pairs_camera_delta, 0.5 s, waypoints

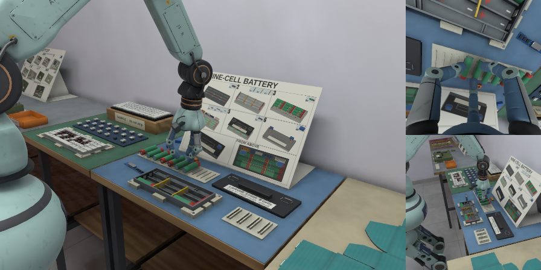R -52 58 957, -12 92 38, -62 -37 69, 32, tips 0 -24 147, 21 12 147, -21 12 147. Base. Camera 442, 2 -94 -34

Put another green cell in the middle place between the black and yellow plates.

position x=+14 y=+21 z=+22 rotation rx=+3.0 ry=-10.2 rz=-5.1 grip=-1 thumb thumb_x=+0 thumb_y=+1 thumb_z=+0 index index_x=+0 index_y=+0 index_z=+0 middle middle_x=+0 middle_y=-1 middle_z=+0 | base forward=+0 left=+0 turn_left=+0.0
